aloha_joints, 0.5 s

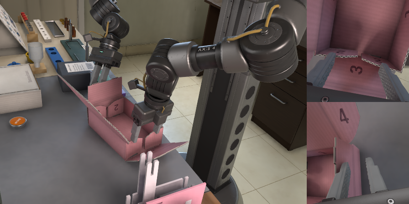R joints 41 41 -91 113 -12 -55 103, 446 -148 124, 52 27 -81, 14 -96 -23, 28. L joints 58 22 -97 89 -58 -25 57, 436 107 77, 2 -18 -98, -100 2 -2, 75. Torso joints 897. Base. Camera 962 666 668, -59 -61 -53, -76 65 10
[1.009, 0.386, -1.697, 1.555, -1.016, -0.439, 1.000, 0.68, 0.712, 0.720, -1.580, 1.968, -0.217, -0.959, 1.804, 0.25, 0.897, 0.000, 0.000, 0.000]

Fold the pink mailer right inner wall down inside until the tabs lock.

[0.995, 0.381, -1.706, 1.540, -0.999, -0.447, 0.984, 0.69, 0.687, 0.662, -1.608, 1.833, -0.086, -0.726, 1.702, 0.71, 0.898, 0.000, 0.000, 0.000]
